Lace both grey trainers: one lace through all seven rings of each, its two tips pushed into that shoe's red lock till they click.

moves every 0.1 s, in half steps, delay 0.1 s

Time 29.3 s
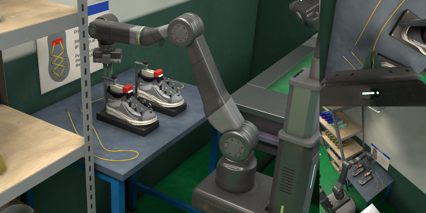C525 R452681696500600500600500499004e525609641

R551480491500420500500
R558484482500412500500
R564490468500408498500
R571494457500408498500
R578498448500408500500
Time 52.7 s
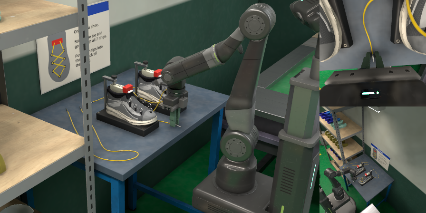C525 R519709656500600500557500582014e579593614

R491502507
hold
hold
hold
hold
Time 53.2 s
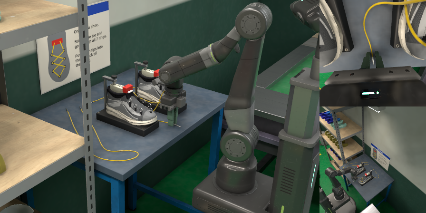C525 R517709657500600500557500582014e576593615

hold
hold
R500502500500500500486
hold
hold
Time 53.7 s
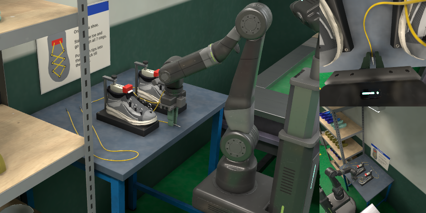C525 R517709657500600500557500582014e576593615

hold
R500502500
hold
R500498500502496502500
R500484500504484504500
R498466502507468507500
R493448507513448507500
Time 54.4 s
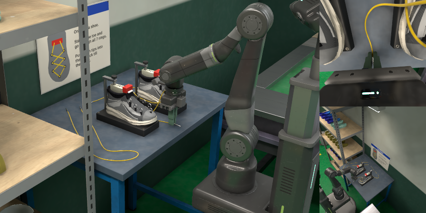C525 R517708657498600501552500585004e578593614

R489438513519434510500
R484440518523426510500
R479448526527422509500
R471456531532420505500
R466462535534422505500
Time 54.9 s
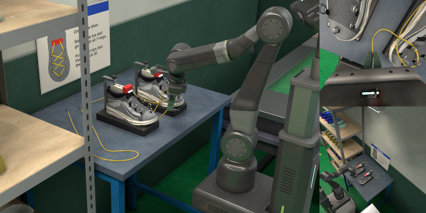C525 R514693661485598515494484599004e592595609

R464468537534422505500
R466472537534426503500
R471476531530436503500
R479482528522450502500
R491494527514468501500
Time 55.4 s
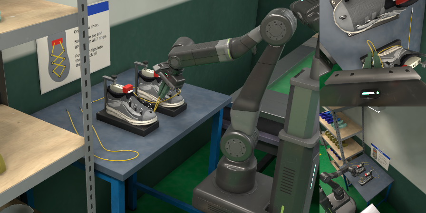C525 R505685670467590527436457564004e594595607

R499504526508484501500
hold
hold
R500500500
hold
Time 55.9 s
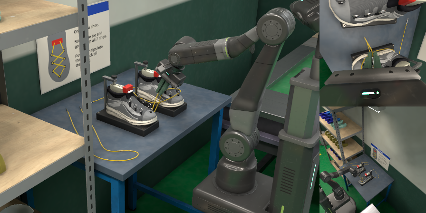C525 R504684675462588527427453550004e592595607

R502500502
R507500509
R512500515
R514500520
R514500522
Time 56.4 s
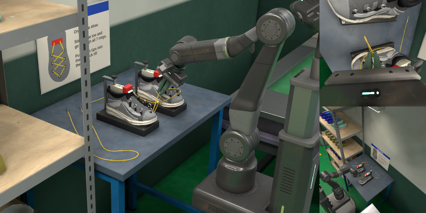C525 R505684677462588527428453550004e592595606

R514500522
R512500517
R507500509
hold
hold
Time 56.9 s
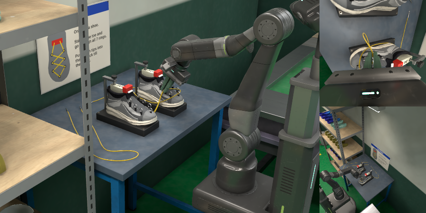C525 R508684681462588527427453550004e590595606

R500500500500500502510
R500500502500500502509
hold
hold
hold
hold
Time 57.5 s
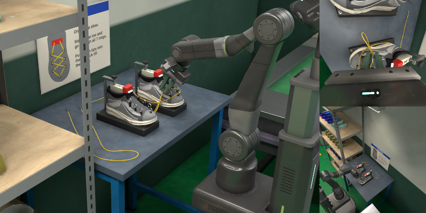C525 R508684682461588527428452550013e590595605

R502496498
R507484495500500498500
R513476495505502494500
R517482508511508487500
R518494518518512482500
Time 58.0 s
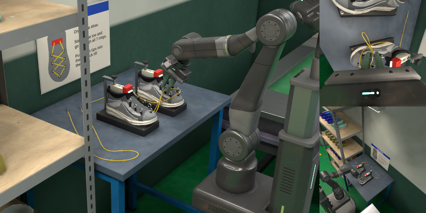C525 R510682681463588529427453550013e592595604

R511506525518512482500
R506516525515510488500
R500522518
R497520512502502498500
R499512506
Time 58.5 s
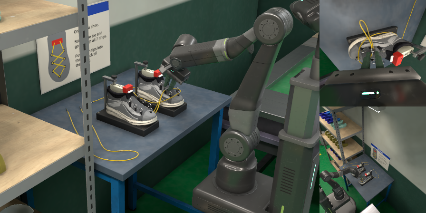C525 R512684686477587543426456551013e590594607

hold
hold
hold
hold
hold
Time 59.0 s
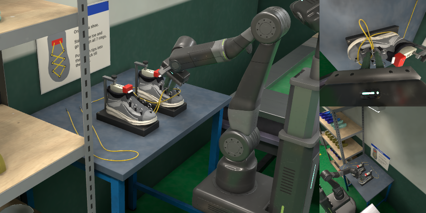C525 R512685687477587543426456551013e588594608

hold
R498500500500500500487
hold
hold
R500500500
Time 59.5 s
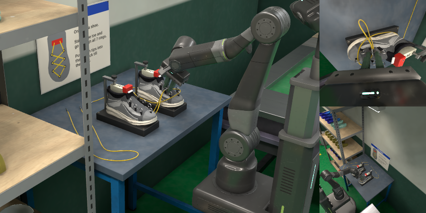C525 R512685687477587543426456551013e588594608

hold
hold
R505496507
R514490516
R520476518498504504500
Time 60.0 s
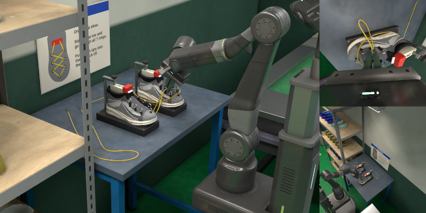C525 R513685688477588543426456551004e588594608

R521458514493512509500
R518436520491516513500
R518420536488516515500
R519406552486518517500
R520396562486520517500
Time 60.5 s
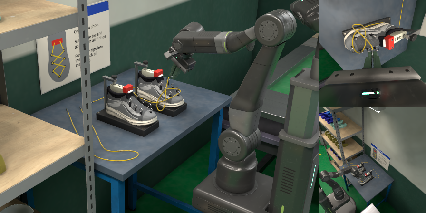C525 R518671694473588539436453561004e590595603

R522390565486520517500
R521390567486520517500
R521390567486520517500
R521390567484520516500
R520396560486518517500
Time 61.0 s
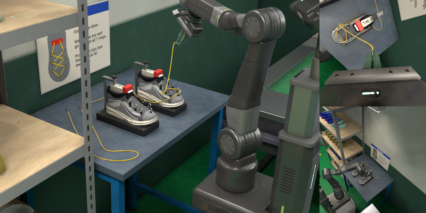C525 R524642711466588533457454578004e581594607

R517408554488516515500
R514428542491514511500
R509454529493512507500
R505488515494514503500
R502520502492518501500
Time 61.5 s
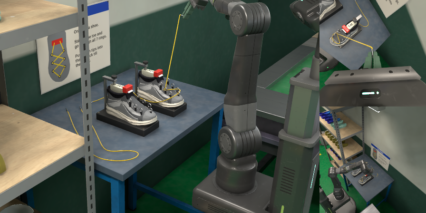C525 R528620724460587529474459587004e573593620

R497554494488524499500
R495584487482534496500
R496608481477544494500
R496622479475552493500
R494630477473554493500
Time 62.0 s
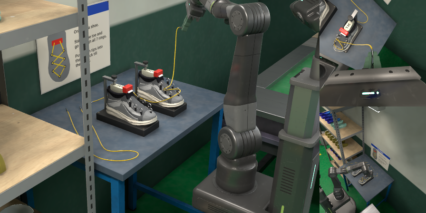C525 R528637723469592526499473596004e573593620

R494632477471556493500
R500630476473552491500
R509624471477546492500
R520616466479538492500
R532602463483528492500
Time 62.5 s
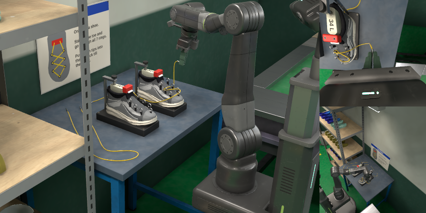C525 R527673717486598513544495589004e569594625

R544590460489516491500
R555580457491508491500
R561574456493502491500
R561572458493500491500
R554560461495500491500
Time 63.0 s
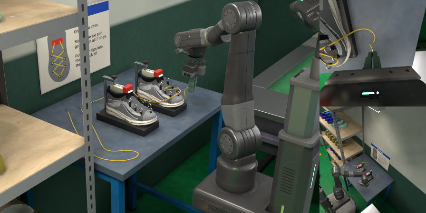C525 R540698706495600503557500582004e569594628

R546544466497500494500
R537526472
R530514479
R520506486
R509502493
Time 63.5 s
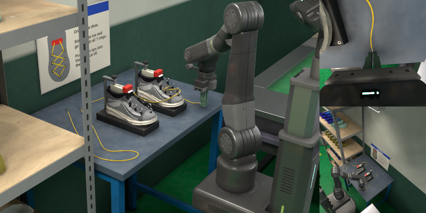C525 R552709698499600500557500582004e570594626

hold
hold
R498500500500500500510
hold
hold
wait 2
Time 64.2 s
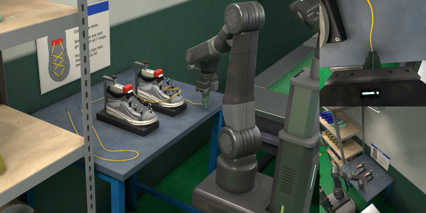C525 R553709697499600500557500582012e570594626

hold
R500498500
R493498505
R483500510
R478500514
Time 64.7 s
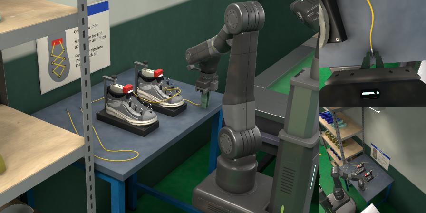C525 R552709697499600500557500582014e570594626

R478500514
R483502512
R487504509
R494502503
R496502502
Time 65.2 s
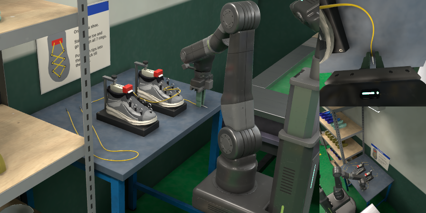C525 R547709701500600500557500582014e568595630

hold
hold
hold
R498502500500500500486
hold
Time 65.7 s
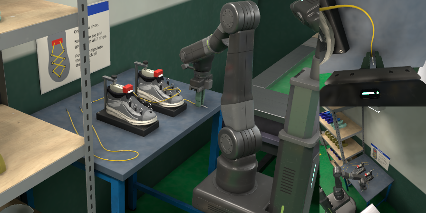C525 R547709701500600500557500582014e567595630

hold
hold
hold
hold
R500492500502506504500
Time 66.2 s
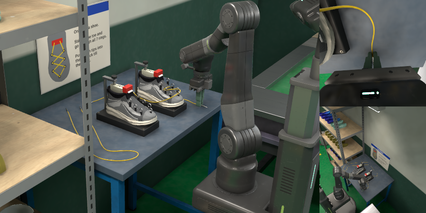C525 R547709701500600500557500582004e567595630

R498474500503520508500
R494450501505540515500
R487432505506560523500
R477428506503570528500
R465432508499576534500
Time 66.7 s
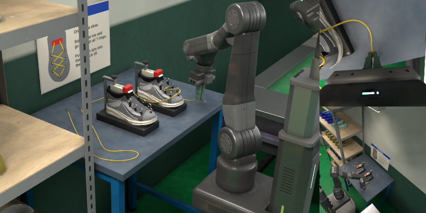C525 R545700702490599505578505563004e572594622

R452444513494578538500
R444454516492578539500
R440460518492576539500
R438462520492574541500
R442468518492568539500
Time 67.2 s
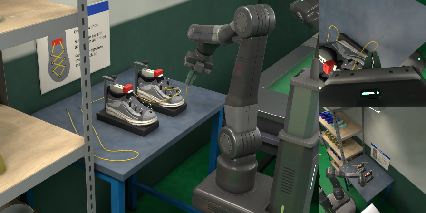C525 R533685706464592517593537496004e577593614

R450474515493558533500
R459484506494542523500
R466496497497524514500
R479504492499512506500
hold
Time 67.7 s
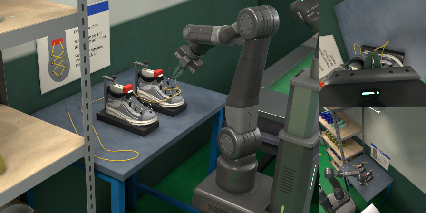C525 R520680708453582532569557455004e579593611

R498500498
hold
hold
R498500498
R495500491
